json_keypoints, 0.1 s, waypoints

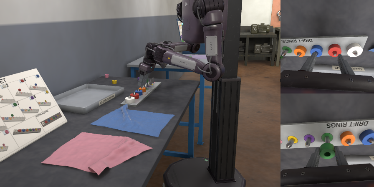R 342 -193 876, 32 -13 -94, 38 93 0, 38. L 379 -10 900, 29 -18 -94, 53 85 0, 58. Base. Camera 517 1521 1280, -8 -96 -28, -100 9 -3
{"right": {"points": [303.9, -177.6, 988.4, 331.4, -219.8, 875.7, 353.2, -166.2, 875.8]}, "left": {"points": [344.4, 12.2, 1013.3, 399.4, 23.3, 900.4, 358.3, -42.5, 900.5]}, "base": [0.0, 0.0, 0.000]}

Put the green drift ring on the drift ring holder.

{"right": {"points": [303.9, -176.7, 979.5, 338.3, -201.6, 866.9, 346.0, -183.2, 866.9]}, "left": {"points": [343.8, 11.9, 1013.3, 399.1, 23.6, 900.5, 358.5, -42.5, 900.4]}, "base": [0.5, 0.0, 0.000]}
